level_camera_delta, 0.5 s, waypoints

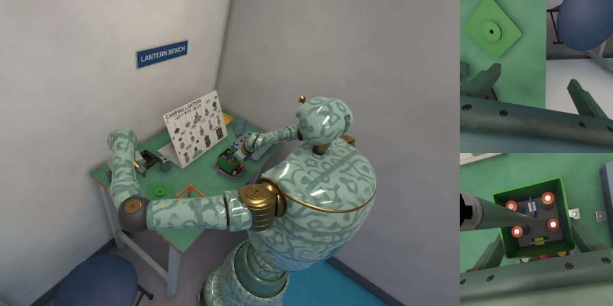R 190 856 871, -35 90 25, 57 -1 82, 95. L -249 777 594, 0 100 1, -76 1 -64, 110. Base. Camera 923, 14 67 73, 98 -20 0

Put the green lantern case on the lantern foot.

R500502500500500500511 L500499500499500500500 B500500500
